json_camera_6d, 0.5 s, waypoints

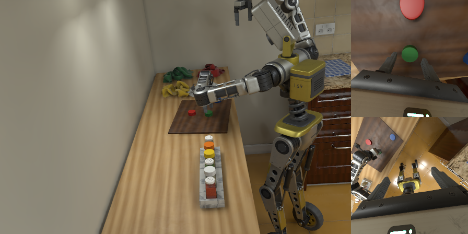R 398 -560 2008, 13 89 45, 72 -39 57, 110. L 200 -53 2088, 12 89 44, 51 -44 74, 65. Base. Camera 974, -13 -88 -45
{"right": {"position": [0.398, -0.560, 2.008], "rotation": [-0.680, -0.252, 0.688, 0.722, -0.391, 0.571], "gripper": 0.110}, "left": {"position": [0.200, -0.053, 2.088], "rotation": [-0.851, -0.131, 0.508, 0.510, -0.435, 0.742], "gripper": 0.065}, "base": [0.000, 0.000, 0.000]}

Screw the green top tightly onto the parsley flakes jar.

{"right": {"position": [0.398, -0.560, 2.008], "rotation": [-0.680, -0.252, 0.688, 0.722, -0.391, 0.571], "gripper": 0.110}, "left": {"position": [0.202, -0.026, 2.103], "rotation": [-0.851, -0.131, 0.509, 0.510, -0.435, 0.742], "gripper": 0.065}, "base": [0.000, 0.000, 0.000]}
